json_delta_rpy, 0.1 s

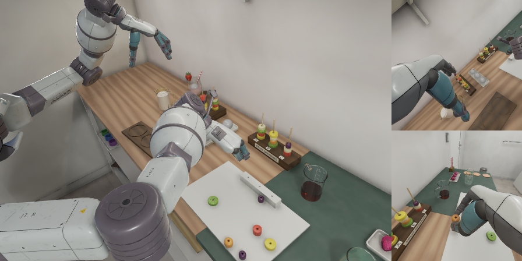R 885 -92 131, 44 11 -89, 25 -97 0, 10, tips 22 36 152, 24 77 154, 9 56 78. L 689 274 398, 0 0 -100, -100 0 0, 119, tips 22 14 152, 30 -130 154, 6 -130 154. Base. Camera 584 -699 756, 19 78 -60, 94 -32 -11

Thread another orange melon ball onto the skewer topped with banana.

{"right": {"position": {"x": 17.5, "y": 14.7, "z": 8.6}, "grip": 0.00}}
